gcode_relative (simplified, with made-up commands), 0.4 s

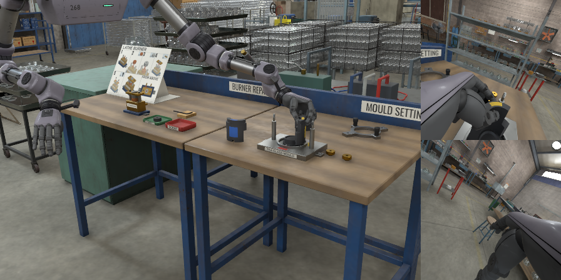R 282 -264 92, 26 -14 -95, 87 -40 30, 96, tips 15 -12 123, 26 105 124, 5 106 125, -16 106 122, -40 102 103. L 642 480 103, 59 -56 -59, -73 -68 -7, 12, tips 15 -34 124, 22 -61 125, 5 -60 126, -12 -43 55, -28 -40 51. Base. Camera 1571 -643 552, -75 57 -33, 62 79 -4

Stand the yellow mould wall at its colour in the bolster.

T2 G91 G1 X-0.9 Y-0.5 Z-6.2 A0.0 B0.0 C0.0 S0.0
